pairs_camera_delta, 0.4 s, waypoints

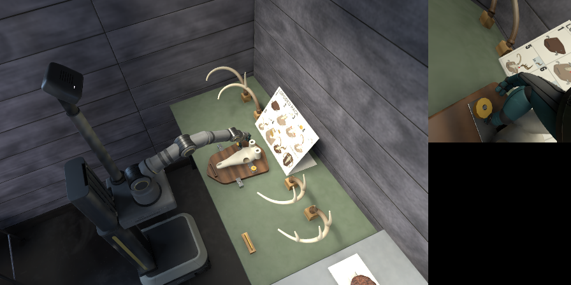R 180 0 1780, 10 61 79, 67 -62 40, 48, tips 9 5 104, 20 66 105, 5 67 105. Base. Camera 1460, -9 -61 -79

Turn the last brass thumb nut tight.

position x=-13 y=+2 z=+0 rotation rx=+0.0 ry=+0.0 rz=+0.2 grip=-4 thumb thumb_x=+8 thumb_y=+4 thumb_z=+1 index index_x=+0 index_y=+0 index_z=+0 middle middle_x=+0 middle_y=+0 middle_z=+0 | base forward=+0 left=+0 turn_left=+0.0
